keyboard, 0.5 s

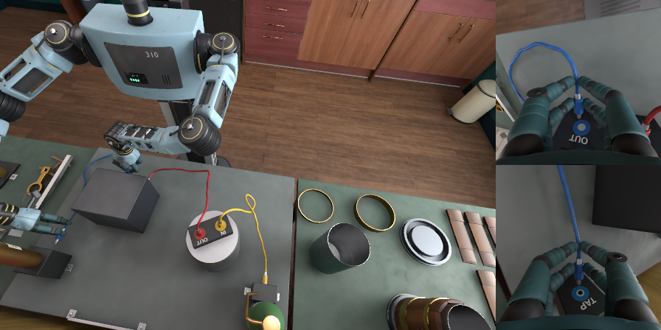R -605 786 223, 51 86 1, 86 -50 -12, 1, tips 18 -8 132, 19 9 133, -19 13 131, -19 -12 130. L -444 784 475, -25 97 6, 94 26 -24, 3, tips 19 7 132, 19 -12 133, -19 -13 131, -19 13 130. Base. Camera 846, 4 85 53, 100 -4 0

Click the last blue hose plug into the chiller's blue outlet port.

R> d1 w1 x1 L> d1 f1 s1 x3
